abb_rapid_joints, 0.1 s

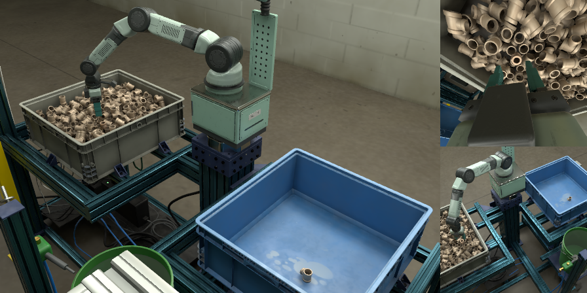R joints 74 71 19 68 -26 45 -19, 264 -572 954, 0 0 -100, -50 -87 0, 50. Camera 1166 1004 1885, -62 -56 -55, -67 74 1
MoveAbsJ [73.9,70.8,18.8,67.9,-25.7,45.3,-18.8], vmax, fine, tool0;
g_MoveTo 49.9;

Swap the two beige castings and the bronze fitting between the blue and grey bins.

MoveAbsJ [75.2,72.0,19.1,68.1,-26.9,44.2,-22.6], vmax, fine, tool0;
